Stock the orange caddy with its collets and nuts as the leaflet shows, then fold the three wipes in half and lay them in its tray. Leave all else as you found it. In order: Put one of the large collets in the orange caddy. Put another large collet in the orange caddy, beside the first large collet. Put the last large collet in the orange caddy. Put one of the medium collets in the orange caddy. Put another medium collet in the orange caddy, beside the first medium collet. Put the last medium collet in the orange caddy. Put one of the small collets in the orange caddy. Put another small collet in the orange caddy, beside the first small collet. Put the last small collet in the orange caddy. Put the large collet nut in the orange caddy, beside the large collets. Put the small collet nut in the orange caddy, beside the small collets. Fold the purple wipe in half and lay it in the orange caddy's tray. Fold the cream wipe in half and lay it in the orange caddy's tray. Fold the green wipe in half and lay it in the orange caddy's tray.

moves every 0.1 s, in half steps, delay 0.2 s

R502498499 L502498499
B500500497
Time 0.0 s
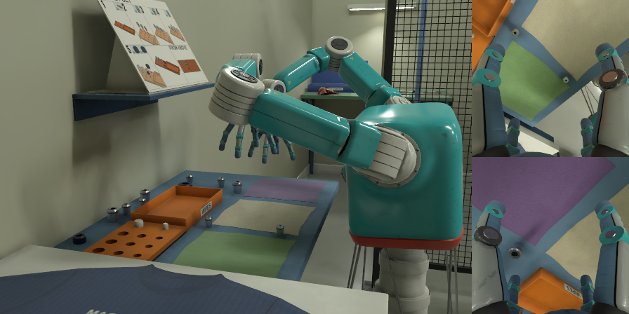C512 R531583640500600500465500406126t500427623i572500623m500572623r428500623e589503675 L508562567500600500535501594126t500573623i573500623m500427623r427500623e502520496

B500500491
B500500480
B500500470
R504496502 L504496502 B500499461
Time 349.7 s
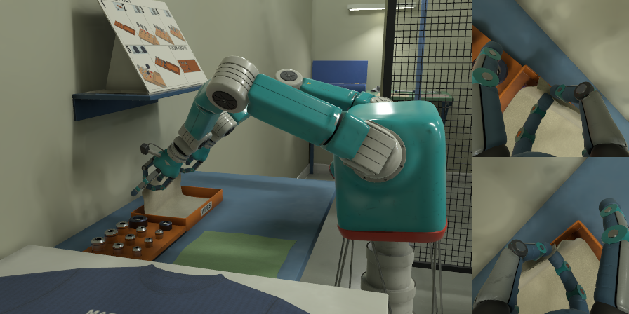C512 R456591629433572521568570478000t500493620i576500622m500505619r425500622e545529661 L438591580434572521432431523000t500508620i575500622m500496618r424500622e500516512

R511504498500500496500 L510504496497502495500
R510504496497502495500 L510504496497502495500
R510504496497502495500 L510502496497502495500
R510502496497500495500 L510504496498502494500
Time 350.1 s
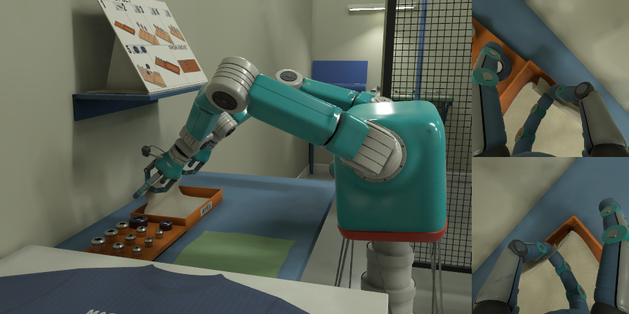C512 R458593629436574520570567477000t500493620i576500622m500505619r425500622e545529661 L440593579436574521430433525000t500508620i575500622m500496618r424500622e500516511

R510502496497500495500 L508504497497502495500
R508504497498502494500 L508504497497504495500
R508504497498502494500 L510502496497504495500
R510504496497502492500 L510504496496504493500
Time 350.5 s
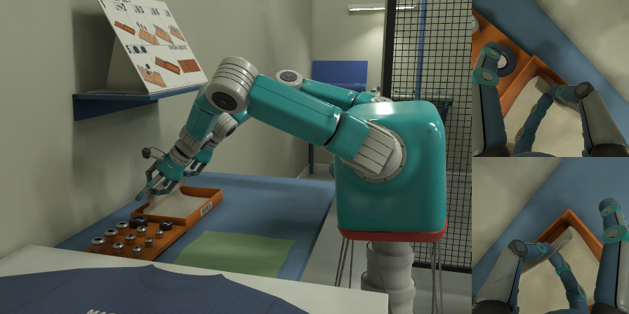C512 R460594628439577519573564475000t500493620i576500622m500505619r425500622e545529662 L442594578439577520428436527000t500508620i575500622m500496618r424500622e500516511

R511504498497502492500 L510504496496504493500e502498503
R509504499496502493500 L508504497496504493500
R508502497496502493500 L510504496496504493500
R508502497497502492500 L510504496495504492500
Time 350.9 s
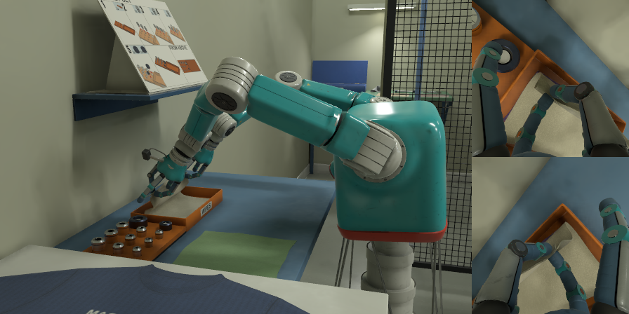C512 R462596627444581518576559472000t500493620i576500622m500505619r425500622e545531661 L444596578444581520426441532000t500508620i575500622m500496618r424500622e500516511

R510504496497502492500 L510504496495504492500
R511504498497502492500 L508504497496504493500
R511504498496502490500 L508504497496504493500
R508504497495502492500 L510504496495504492500
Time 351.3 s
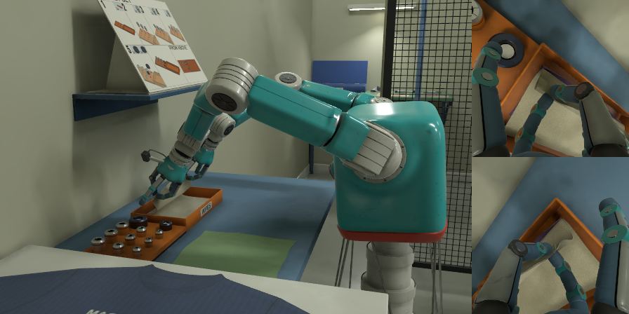C512 R463597627449584517578554470000t500493620i576500622m500505619r425500622e544531661 L446597577449584518424446536000t500508620i575500622m500496618r424500622e500516511

R508506497496502493500 L510504496495504492500
R509504499497502492500 L510502496495504492500
R510502496496502490500 L510502496496504490500
R510504496496502490500 L508504497497504492500
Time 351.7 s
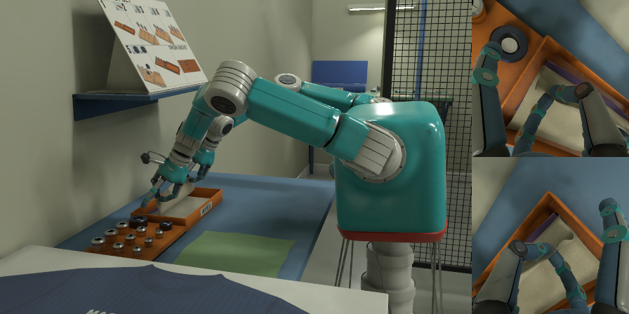C512 R465599626454588515581548467000t500493620i576500622m500505619r425500622e544532661 L447599577455588517422452540000t500508620i575500622m500496618r424500622e499518510

R509504499497502492500 L508506497496504493500
R509504499497502492500 L510504496495504492500
R510504496495502492500 L510502496495504492500
R510504496495502492500 L508502495496504493500
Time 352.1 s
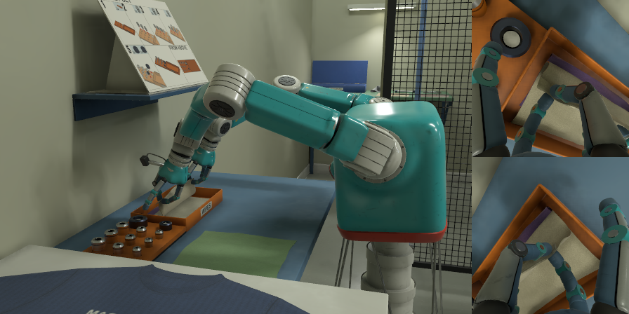C512 R466601626460591514584542465000t500493620i576500622m500505619r425500622e544534661 L449601576461591515420459544000t500508620i575500622m500496618r424500622e498519510

R511502498497502492500 L510504496496504493500
R511502498497502492500 L510504496496504493500
R510502496497502492500 L511504498495504492500
R510504496497502492500e500500496 L511502498495504492500
